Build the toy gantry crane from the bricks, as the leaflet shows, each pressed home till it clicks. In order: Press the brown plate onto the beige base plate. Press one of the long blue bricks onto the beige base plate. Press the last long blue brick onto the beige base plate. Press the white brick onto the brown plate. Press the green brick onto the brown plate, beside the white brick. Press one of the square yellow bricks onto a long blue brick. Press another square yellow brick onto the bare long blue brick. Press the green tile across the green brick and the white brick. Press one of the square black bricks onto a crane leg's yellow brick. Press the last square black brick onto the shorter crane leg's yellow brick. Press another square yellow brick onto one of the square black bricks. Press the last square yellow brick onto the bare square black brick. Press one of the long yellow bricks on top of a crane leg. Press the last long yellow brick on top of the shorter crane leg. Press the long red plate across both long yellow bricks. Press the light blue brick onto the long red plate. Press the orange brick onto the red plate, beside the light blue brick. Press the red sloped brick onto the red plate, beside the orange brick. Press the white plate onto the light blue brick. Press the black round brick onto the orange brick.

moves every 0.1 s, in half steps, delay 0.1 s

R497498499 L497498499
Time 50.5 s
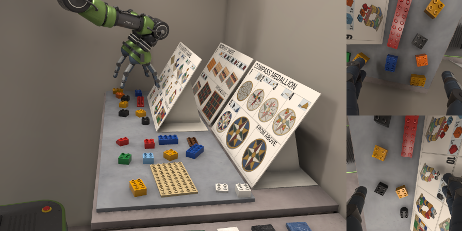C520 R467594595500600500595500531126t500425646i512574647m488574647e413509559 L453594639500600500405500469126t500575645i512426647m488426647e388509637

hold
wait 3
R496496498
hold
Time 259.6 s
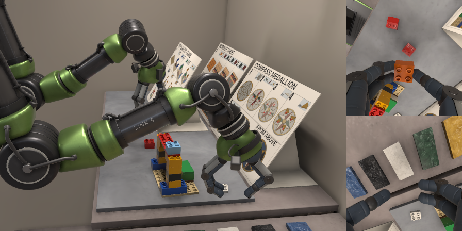C520 R534603407500600500401500516042t500470629i512529630m488529630e436573390 L485587496497600500576502565025t500520644i512478646m488479646e398574487

L549476352497544499500
L546478355497544499500
L543484365497540499500
L536494388498534501500
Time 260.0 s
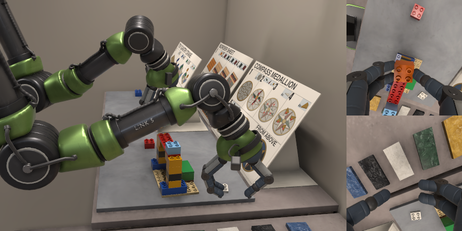C520 R534603407500600500401500516042t500470629i512529630m488529630e436573390 L493584470496600501591503542025t500520644i512478646m488479646e406570480

L525508416498526501500
L516516450497516499500
L506518475497510499500
L502512492
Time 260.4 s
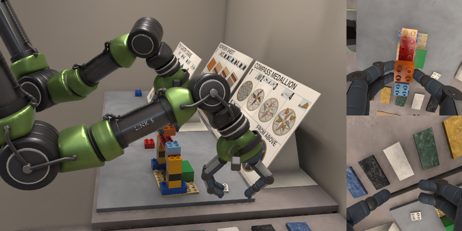C520 R534603407500600500401500516042t500470629i512529630m488529630e436573390 L498584453496600501596504526025t500520644i512478646m488479646e411567474

hold
hold
hold
hold
hold
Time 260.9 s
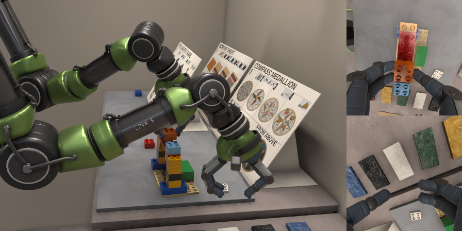C520 R534603407500600500401500516042t500470629i512529630m488529630e436573390 L499586452496600500597504524025t500520644i512478646m488479646e411568474

R497498502 L495498503
R496498505 Lt500472487
hold
hold
hold
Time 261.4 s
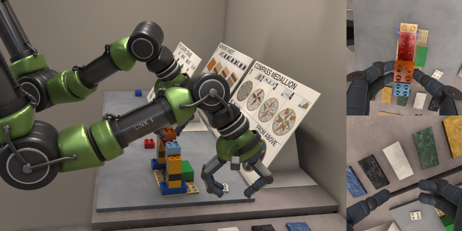C520 R534603407500600500401500516042t500470629i512529630m488529630e436573391 L499586452496600500597504524025t500520644i512478646m488479646e411568474

L498508504499502498500
L498516504496504498500
L498520504
L497514502
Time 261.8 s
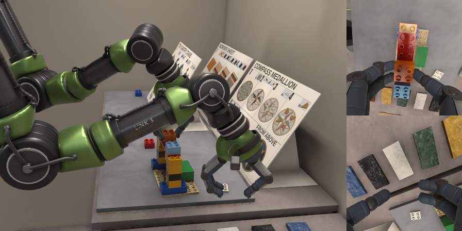C520 R534603407500600500401500516042t500470629i512529630m488529630e436573391 L499588453496600499597504523025t500520644i512478646m488479646e410568475

L497508502500502500500
L497506502
L497512502
L495522503
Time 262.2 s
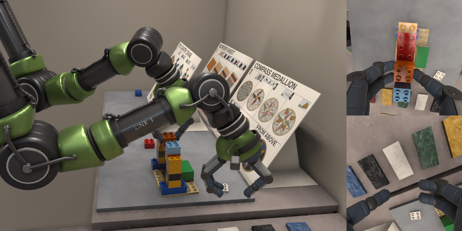C520 R534603407500600500401500516042t500470629i512529630m488529630e436573391 L499589453497600499598504521025t500520644i512478646m488479646e409569475

L495524503
R498498501
L497510502
L498502501t500470485i500525491m500525490
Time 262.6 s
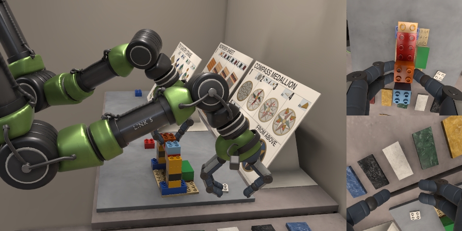C520 R533603407500600500401500516042t500470629i512529630m488529630e436573391 L498590453497600499598503521025t500521644i512478646m488479646e408569475

L498500501
hold
hold
hold
L497500502t500484494i500513496m500514496
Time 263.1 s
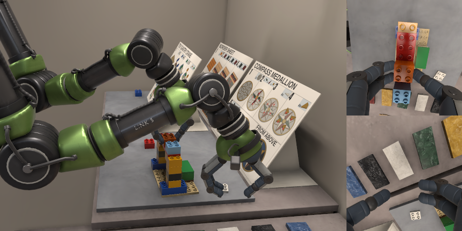C520 R534603407500600500401500516042t500470629i512529630m488529630e436573391 L499590453496600499598504521025t500520644i512478646m488478646e409569475

L497498502t500499500i500501500m500501500
Lt500501500i500499500m500499500
L498494501t500502500i500497500m500497500
L498480501t500503500i500497500m500497500
L494466506499498498500t500508500i500493500m500492500
L479462527499494498500t500509501
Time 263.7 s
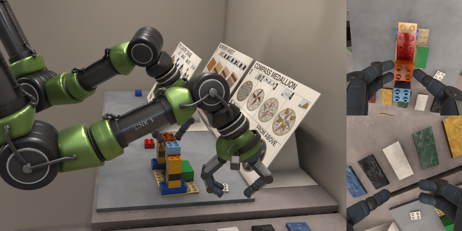C520 R534603407500600500401500516042t500470629i512529630m488529630e436573391 L499588453496600499598504522032t500524644i512474646m488475647e409569475

L459472554501488497500i500495500
L437498584502482499500
L422524605502478499500
L415542617502478499500
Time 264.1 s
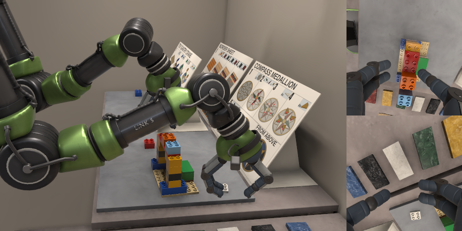C520 R534603407500600500401500516042t500470629i512529630m488529630e436573391 L490586466498600499595502531046t500532645i512469646m488468647e401572480

L413548618502478499500
L413550618502476499500
L415550617502476499500
L415550617502476499500
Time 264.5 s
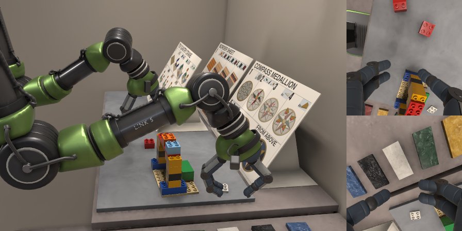C520 R534603407500600500401500516042t500470629i512529630m488529630e436573391 L475595487499600499590501544046t500532645i512469646m488468647e383576487

L417550613502478499500
L427550598502480499500
L440550578502482499500
L461546551502486499500
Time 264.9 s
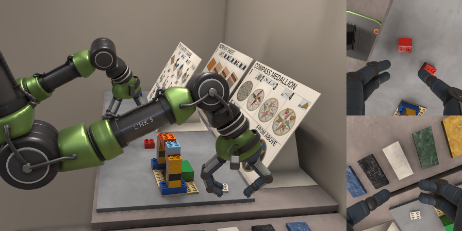C520 R534603408500600500401500516042t500470629i512529630m488529630e436573391 L463603505500600499583501555046t500532645i512469646m488468647e367577487

L479538530
L491524513
L496512505502498499500
hold
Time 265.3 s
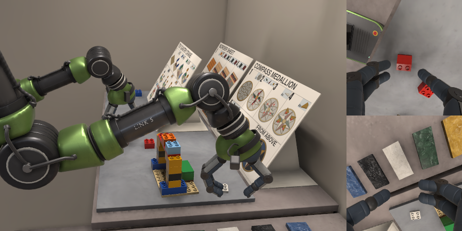C520 R534603407500600500401500516042t500470629i512529630m488529630e436573391 L460609509500600499581500558046t500532645i512469646m488468647e364577487

L497500499
hold
hold
hold
L499498498
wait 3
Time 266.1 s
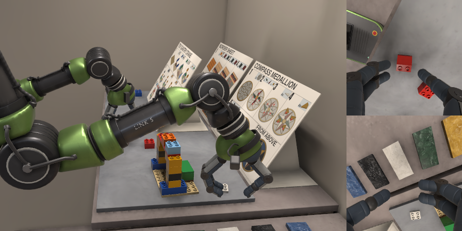C520 R534603408500600500401500516042t500470629i512529630m488529630e436573391 L460609509500600500581500558046t500532645i512469646m488468647e363577487

L499522498t500495500i500505500m500505500
L499544498500502500500
L499550498m500505500
L497538499t500495500i500505500m500505500
L497520499t500496500i500505500m500505500
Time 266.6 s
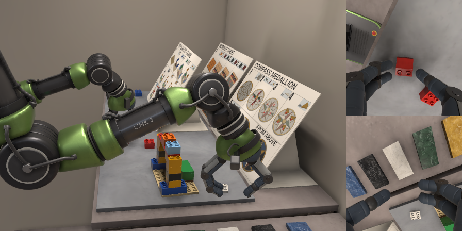C520 R534603408500600500401500516042t500470629i512529630m488529630e436573391 L460615508500600500582500558037t500528645i512473646m488473647e362576486

Lt500496500m500505500
Lt500496500i500505500m500505500
Lt500496500i500505500m500505500
Lt500495499i500504499m500504499
Lt500483493i500513495m500514495
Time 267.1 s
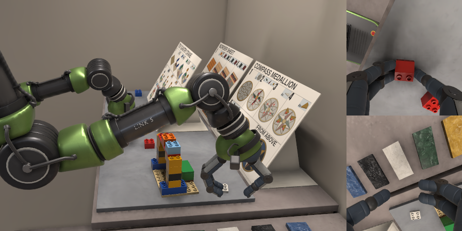C520 R534603407500600500401500516042t500470629i512529630m488529630e436573391 L460617508500600500582500558028t500524646i512478647m488478647e361576486

Lt500471486i500522491m500523490
L500498500t500468484i500524490m500525489
L499482498i500525490m500526489
L503464493500502500500
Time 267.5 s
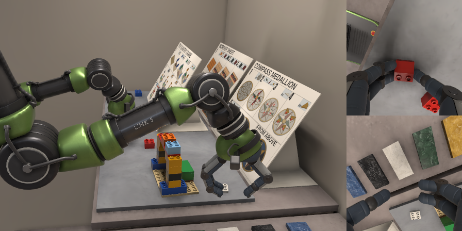C520 R534603408500600500401500516042t500470629i512529630m488529630e436573391 L460617508500600500582500558025t500521644i512479646m488479646e361576486

L517442475500508500500i500526489
L537428453500516500500
L560422427500522500500
L575424406501524502500
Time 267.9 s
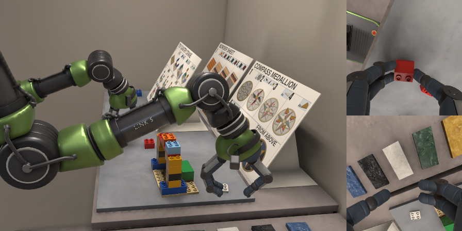C520 R534603408500600500401500516042t500470629i512529630m488529630e436573391 L463609505500600500584500554025t500521644i512479646m488479646e365577487

L584424393501524502500
L586426389498526501500
L586426389498526501500
L586428392498526501500
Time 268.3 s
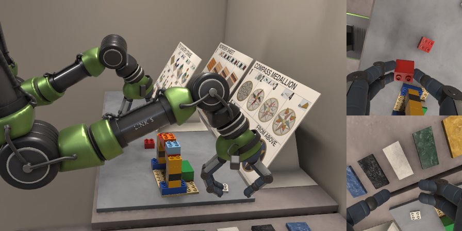C520 R534603408500600500401500516042t500470629i512529630m488529630e436573391 L479594485499600501592500539025t500521644i512479646m488479646e388576486

L577438400500522500500
L566454414500520500500
L548480437499514498500
L529502460497510499500
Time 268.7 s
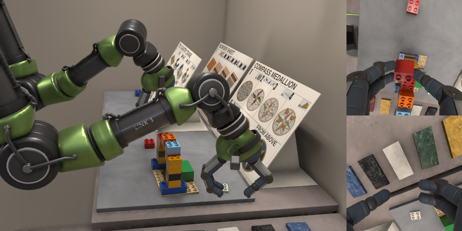C520 R534603407500600500401500516042t500470629i512529630m488529630e436573391 L491585469499600501596501528025t500521644i512479646m488479646e402572481

L513510483497506499500
hold
hold
hold
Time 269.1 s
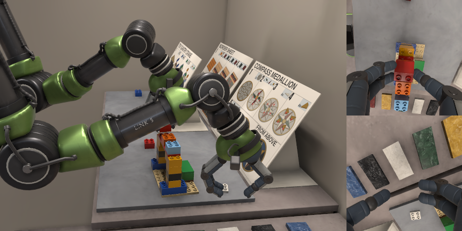C520 R534603407500600500401500516042t500470629i512529630m488529630e436573391 L495585464499600500597501523025t500521644i512479646m488479646e405571479

hold
hold
L497500502
hold
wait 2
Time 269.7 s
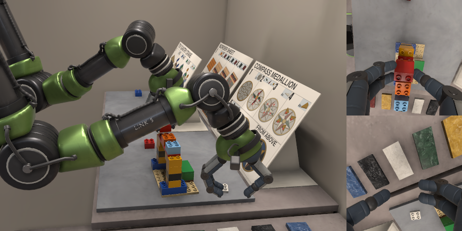C520 R534603407500600500401500516042t500470629i512529630m488529630e436573391 L495586464499600500597501523025t500521644i512479646m488479646e405571479

L500510500499500503500
L501520502497500507500
L501522502
L501516502
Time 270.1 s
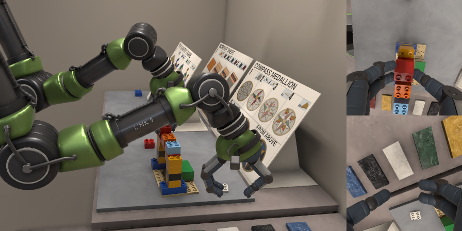C520 R534603407500600500401500516042t500470629i512529630m488529630e436573391 L496588464497600499597503523025t500521644i512479646m488479646e405571479

L498508501
L496506500
L496512500
L496522500
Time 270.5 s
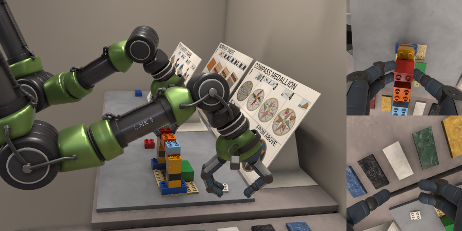C520 R534603407500600500401500516042t500470629i512529630m488529630e436573391 L496590464496600499597504523025t500521644i512479646m488479646e405571480

L494524501t500471486m500527488
L494520501
L496510500
L498502501t500470485i500525490m500526489
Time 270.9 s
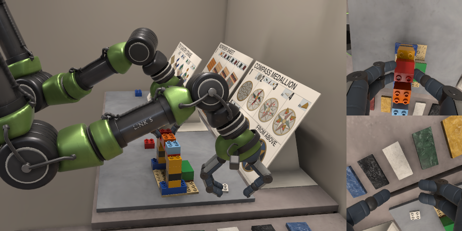C520 R533603407500600500401500516042t500470629i512529630m488529630e436573391 L496591464497600499597503523024t500521644i512479646m488479646e405571480

L498500501
hold
hold
hold
hold
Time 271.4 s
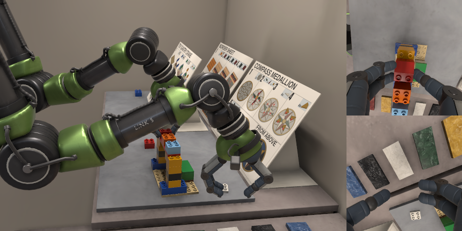C520 R534603407500600500401500516042t500470629i512529630m488529630e436573391 L496590464496600499597504523025t500521644i512479646m488479646e405571480

R498500515 L497500499t500484494i500513496m500514496
R498502534500498500500 L497498499t500499500i500501500m500501500
R498506565500496500500 Lt500501500i500499500m500499500
R499510588500494500500 L498494501t500502500i500498500m500497500
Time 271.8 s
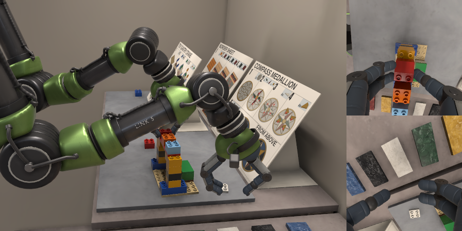C520 R534603411500600500401500516042t500470629i512529630m488529630e436573391 L496590464496600499597504523027t500522644i512478646m488478647e405571480

R496512614500492500500 L498480501t500503500i500497500m500497500
R495516628500492500500 L496466505500498500500t500508500i500492500m500492500
R495520624500492500500 L490458530499484498500t500509501i500492500
R496528606500492500500 L482466561500466500500t500506501i500494500
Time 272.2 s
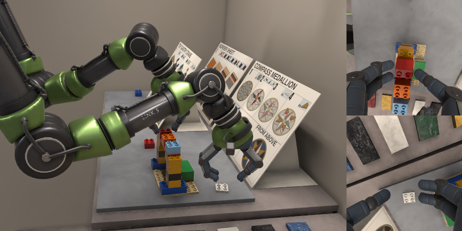C520 R534606430500600500401500511042t500470629i512529630m488529630e439571397 L496587465496600499597504524038t500528644i512473647m488473647e406570479

R497532575502494499500 L473488600502448499500t500503501
R497532544502496499500 L467512624502438499500
R498522520 L465528640502432499500
R497510507 L463534644502432499500
